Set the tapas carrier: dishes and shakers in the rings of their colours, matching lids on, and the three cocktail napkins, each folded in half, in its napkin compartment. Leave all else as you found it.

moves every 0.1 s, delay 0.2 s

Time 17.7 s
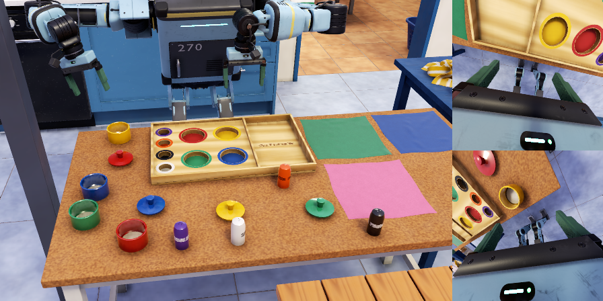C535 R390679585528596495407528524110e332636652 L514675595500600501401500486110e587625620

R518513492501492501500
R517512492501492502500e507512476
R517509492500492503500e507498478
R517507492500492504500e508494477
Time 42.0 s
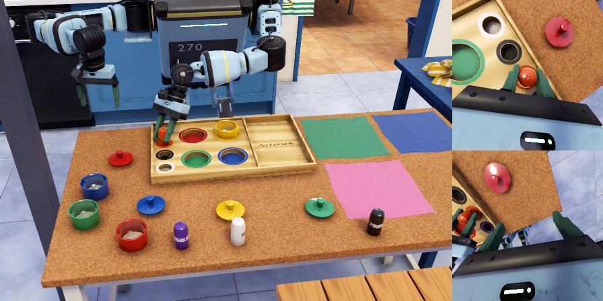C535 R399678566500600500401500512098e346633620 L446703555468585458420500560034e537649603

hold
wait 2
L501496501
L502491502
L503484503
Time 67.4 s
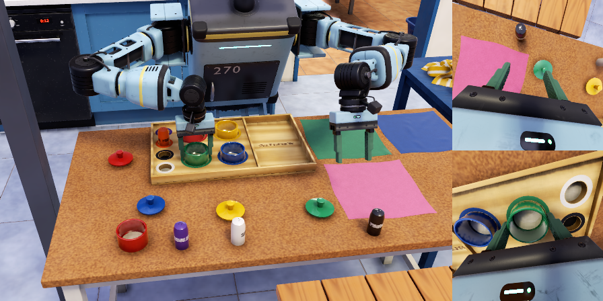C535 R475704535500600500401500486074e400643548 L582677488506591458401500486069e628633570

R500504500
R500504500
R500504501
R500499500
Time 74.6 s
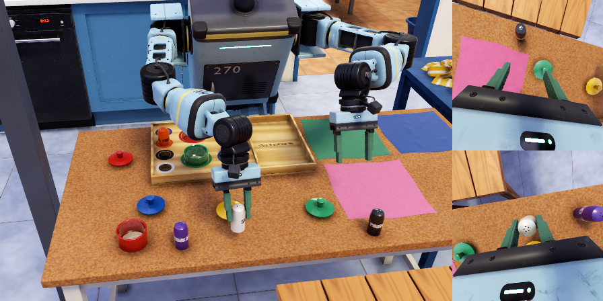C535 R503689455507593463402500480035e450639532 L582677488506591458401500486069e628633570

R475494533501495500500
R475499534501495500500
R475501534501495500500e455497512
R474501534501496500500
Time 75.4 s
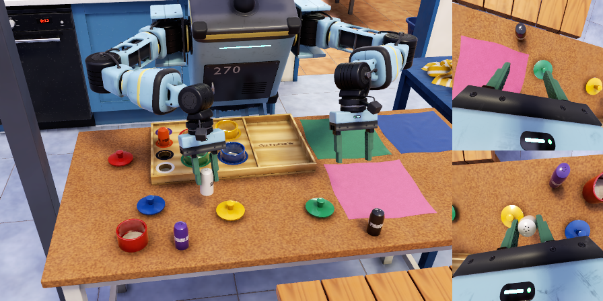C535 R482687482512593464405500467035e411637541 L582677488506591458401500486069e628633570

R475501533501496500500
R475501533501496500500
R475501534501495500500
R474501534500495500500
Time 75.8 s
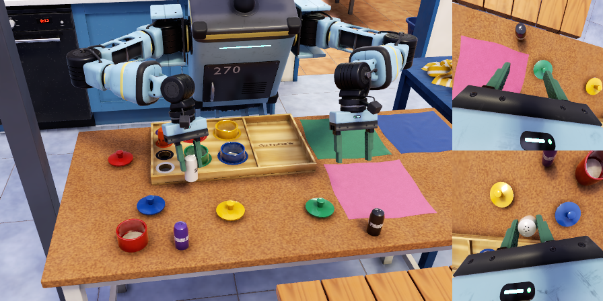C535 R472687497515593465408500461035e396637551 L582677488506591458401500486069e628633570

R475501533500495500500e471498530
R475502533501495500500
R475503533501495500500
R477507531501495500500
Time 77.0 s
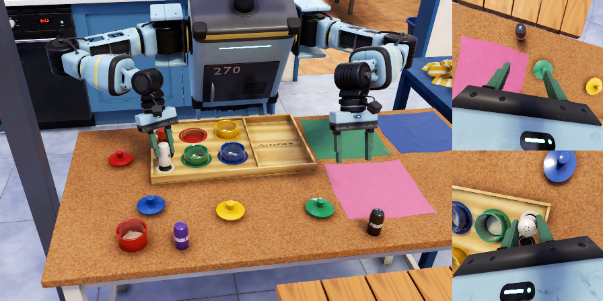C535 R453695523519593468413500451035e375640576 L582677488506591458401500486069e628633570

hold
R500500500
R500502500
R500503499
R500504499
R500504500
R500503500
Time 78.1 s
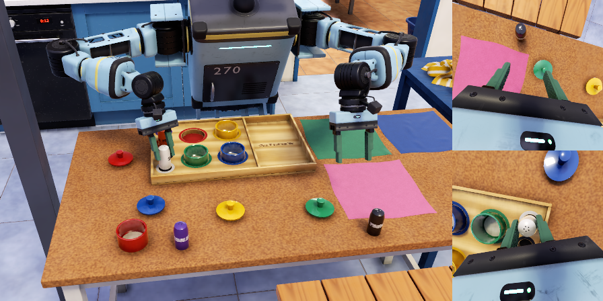C535 R453698522519593468413500450035e376641576 L582677488506591458401500486069e628633570

R500504500
R500504500
R500504500
R500504500
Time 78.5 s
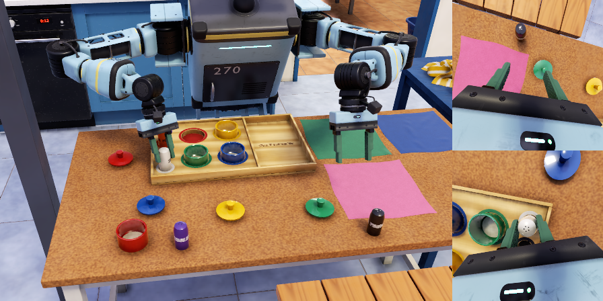C535 R453700522519593468413500450035e376642576 L582677488506591458401500486069e628633570

R500504500
R500504500
R500505500
R500505500
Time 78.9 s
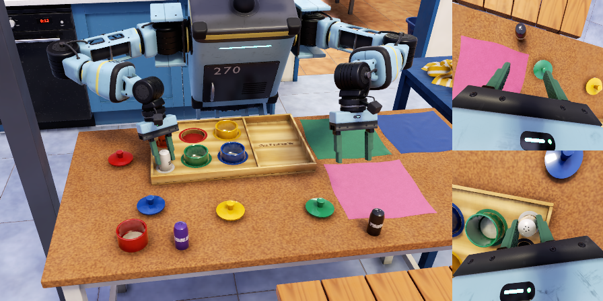C535 R453702522518593468413500450035e376643576 L582677488506591458401500486069e628633570

R500500500
hold
hold
hold
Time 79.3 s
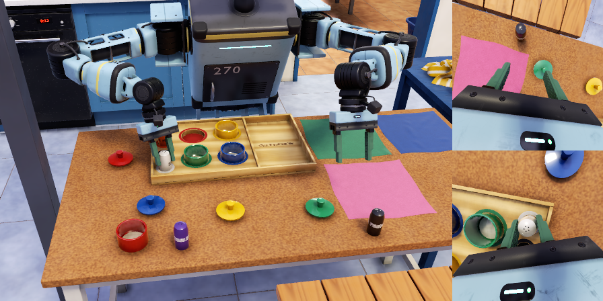C535 R453703522519593468413500451035e376643576 L582677488506591458401500486069e628633570

hold
hold
R500500500500500500517
hold
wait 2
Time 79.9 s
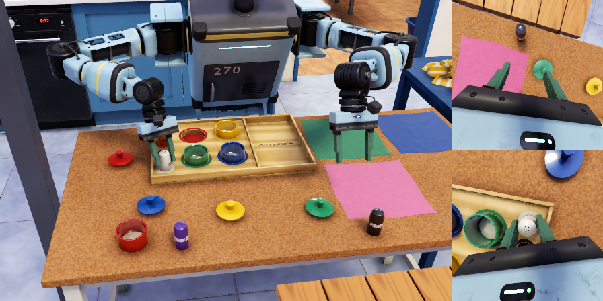C535 R453703522519593468413500451052e376643576 L582677488506591458401500486069e628633570

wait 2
R500496501 L501501499
R499491501 L502502497
R499483501 L503503494
R499475500500500500503 L505505490
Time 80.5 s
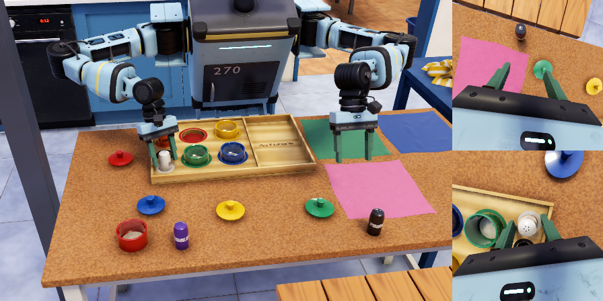C535 R453701523519593468413500451052e376642576 L582677487506591458401500486069e628634570

R497468494500501500500 L507507487
R495466484500503501507 L508508484499500500500
R494476471501508501500 L509509483
R493490460503512500508 L509510483
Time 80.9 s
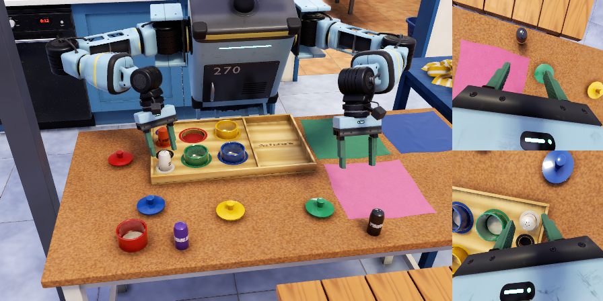C535 R452690521518593467412500452061e376639576 L585680483506591458401500486069e626635568

R492500455503513500500e516497476 L509509483
R492503454502513501507e518497475 L508508483
R491504454501513501500e517499477 L509510484499500500500
R491505455502512501508e519502476 L508512485
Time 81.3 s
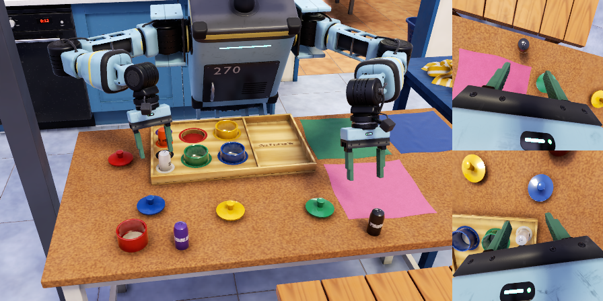C535 R448686501511594469405501470077e382638566 L589684474506590458401500486069e622637566

R492504455502512501500e521500476 L507511485499500499500e491505494
R492503454501513501507 L506511485e489503493
R492504454501513501500 L506514486e490505495
R492507455502512501508 L505519488500500500497
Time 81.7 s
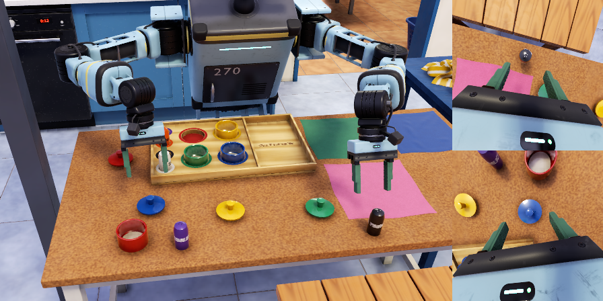C535 R444687483505595470401501486091e392638555 L592688468506590457401500486069e618640563

R492508456502513501500 L504517489
R492512457501513501500 L503517490
R493523463500509500500 L502519491
R495532472500505500500 L501519492499500500496
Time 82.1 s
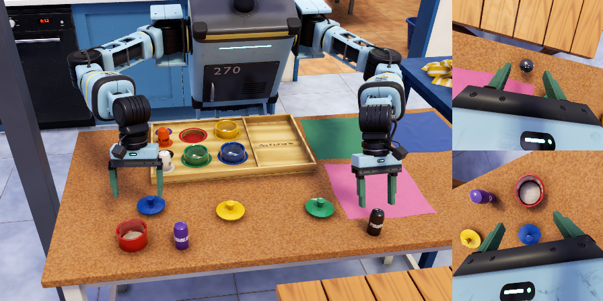C535 R441690464499596474400500505100e406639544 L594696463506590457401500486066e614644560

R497534482 L501516494
R498529490 L501512496
R498520495 L500508497500500500500
R499512498 L500505498
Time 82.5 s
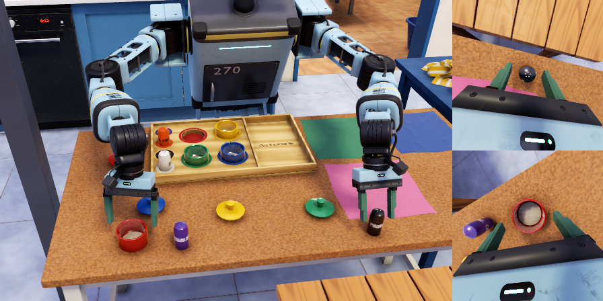C535 R439703453497597475401500512100e415645539 L594703460506590456401500486062e610648559

R500506499 L500502499
hold
hold
hold
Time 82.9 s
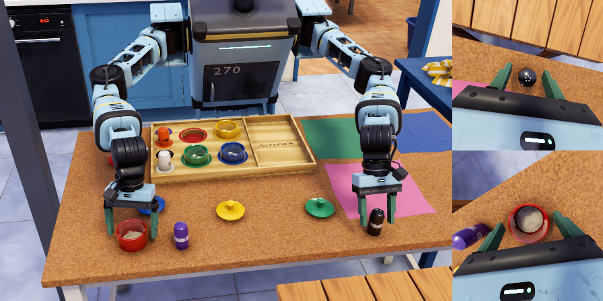C535 R438708452497596474401500512100e416647539 L594706459506590456401500486062e609649558

R500500500500500500495 L500500500500500500495
hold
R500500500500500500495 L500500500500500500495
R500500500500500500495
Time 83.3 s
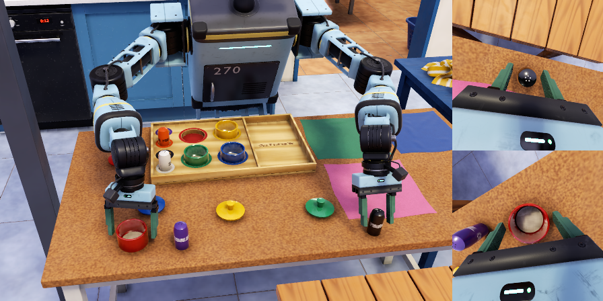C535 R438708452497596474401500512093e416647539 L594706459506590456401500486053e609649558

R500500500500500500495 L500500500500500500495
R500500500500500500495
R500500500500500500495 L500500500500500500495
R500500500500500500495
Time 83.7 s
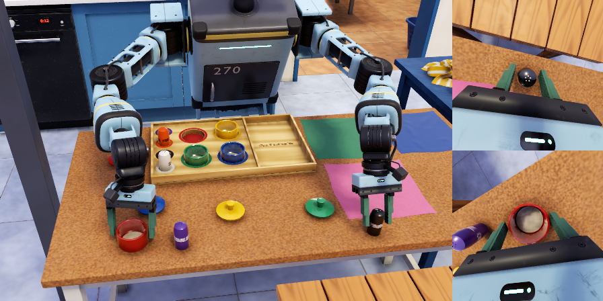C535 R438708452497596474401500512085e416647539 L594706459506590456401500486048e609649558

R500500500500500500495 L500500500500500500495
R500500500500500500495
R500500500500500500495 L500500500500500500495
R500500500500500500495
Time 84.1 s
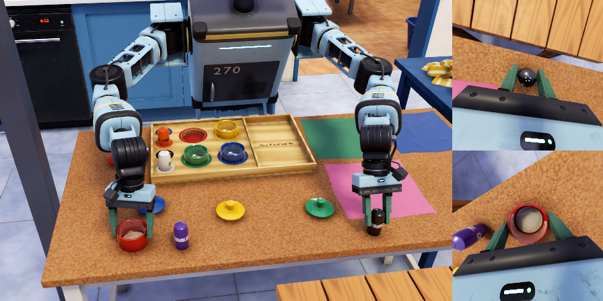C535 R438708452497596474401500512076e416647539 L594706459506590456401500486038e609649558

L500500500500500500495
R500500500500500500495
L500500500500500500495
hold
L500500500500500500504
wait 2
R500496500 L500498500
R500491501 L500496500
R500481501500500500504 L500492501
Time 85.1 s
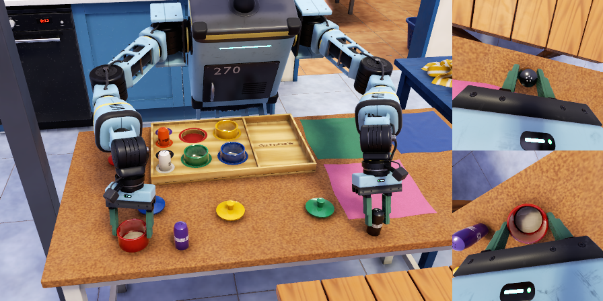C535 R438707452497596474401500512075e416646539 L595705459506590456401500486035e609649558

R500473502 L500488501
R502463504 L500484501
R504458507 L500482501
R513463516500498500500 L500480502
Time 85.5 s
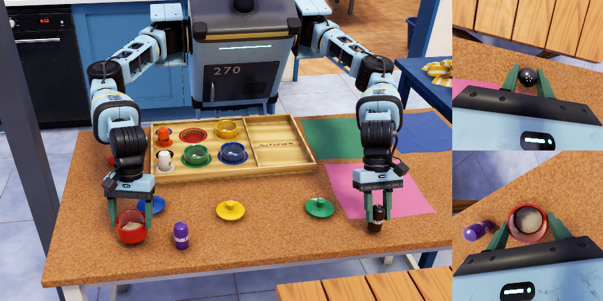C535 R439694454497596474401500512075e414641540 L594700460506590456401500486035e610646558

R522473525500495500500 L500479502e503487500
R528485530500494500500 L499480504e504487500
R531493532500494500500 L499481505
R533499534501494500500 L498483507
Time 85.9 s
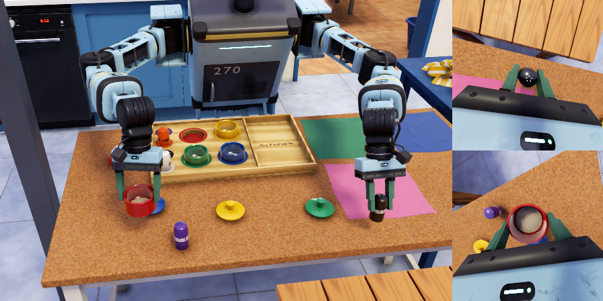C535 R447684463498596473400500506075e409636542 L594692460506590456401500486035e612641559

R534499534501494500500 L498483509
R533499534500494500500e497496502 L496485513500502500500
R533499534500494500500e499495501 L496488515500504500500
R533499534501494500500 L496490516500504500500
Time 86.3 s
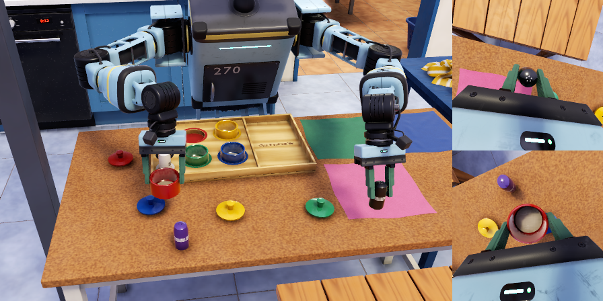C535 R464683479501596473400500496075e406635544 L593684465506590456401500488035e616638561

R533499534501494500500 L495492517501503500500
R533500533500494500500 L494495518501503500500
R533500533500494500500 L494496519500504500500
R533499534501494500500 L495497519500503501500e515497512
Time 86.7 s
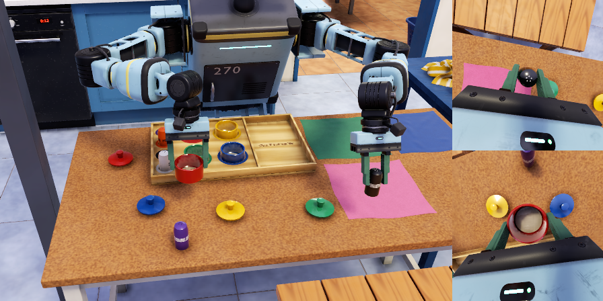C535 R479683494503596473401499487075e409634543 L591681473503590456400501493035e623637566

R533498534501494499500 L495498519500503501500e513497510
R532498533500494499500 L495497518500503500500e511498509
R532499533500494500500 L495497518500503500500e511498510
R533499533500494500500 L495496519500503500500
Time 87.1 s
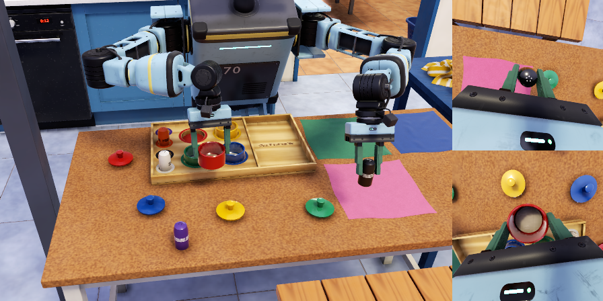C535 R491682507505596474402500479075e415634540 L589680480501590456400500498035e629636570

R532500533500495500500 L495498519501503500500
R527499528500496500500 L495498515501503500500
R521498522501496500500 L496498512500503500500
R514499514501497500500 L497499508
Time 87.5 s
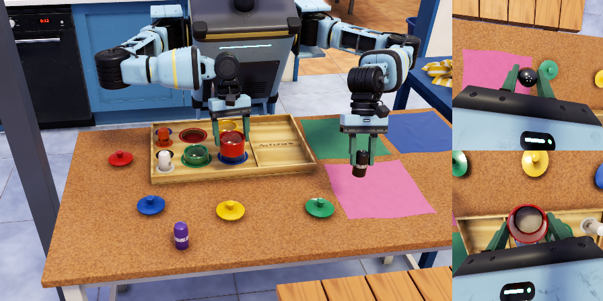C535 R506682521507596474404500471075e425632536 L586679489499590456400500503035e633636574

R508500509500498500500 L499499505
R503500504
hold
hold
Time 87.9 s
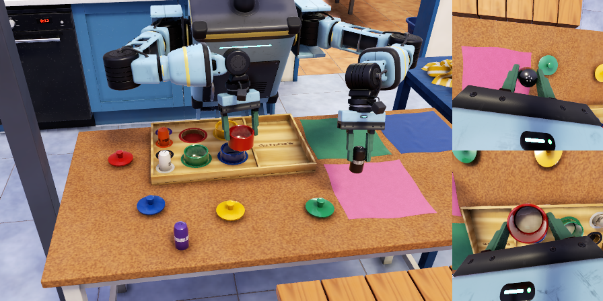C535 R509682525508597475405500469075e429632535 L586678491498590456400500504035e634636576

B498498500
B492493500
B483487500
B475480500
B468474500
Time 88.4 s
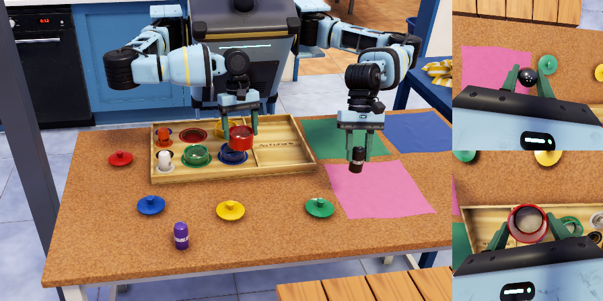C535 R508682526508597475405500469075e426632538 L584679492498590456400500504035e631636579

B463470500
B460468500
R500499501 B460467500
B461468500
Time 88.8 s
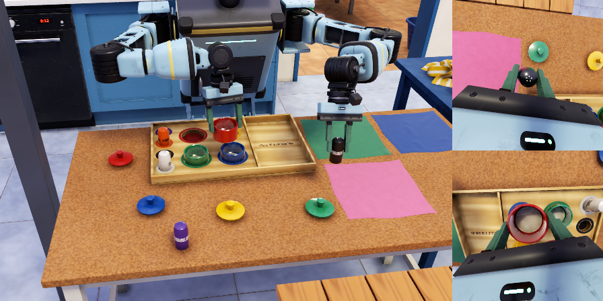C535 R494682539508597475405500469075e411632552 L570679505498590456400500504035e616636592

B464470500
B469475499
B476480499
B484487500
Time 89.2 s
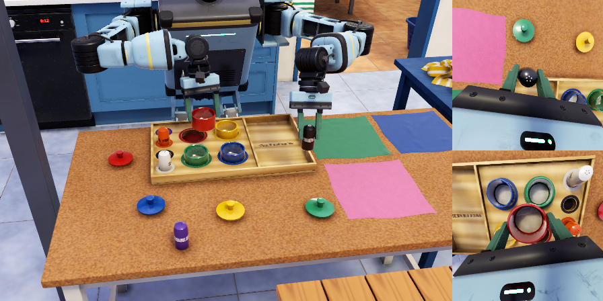C535 R476682556508596475405500469075e396632566 L552678521498590456400500504035e601636606

B492494501
hold
hold
hold
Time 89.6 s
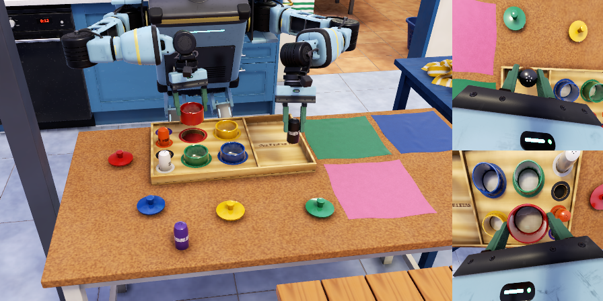C535 R471682560508596475405500469075e391632570 L548678525499590456400500504035e596636610

hold
L499499501
hold
hold
